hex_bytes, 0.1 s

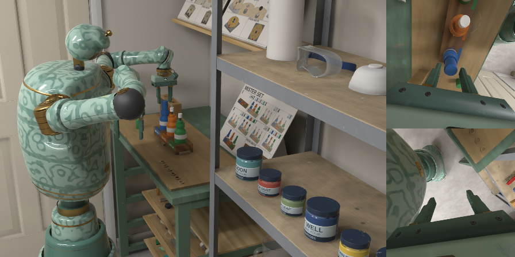R -227 639 1656, 1 100 -2, 99 -1 -13, 74. L -134 684 2226, 0 100 -2, -91 -1 -41, 43. Base. Camera 873, 0 35 94, 100 0 0

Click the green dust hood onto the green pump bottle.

8008008008008008005337C27F77718008008009B6800800800
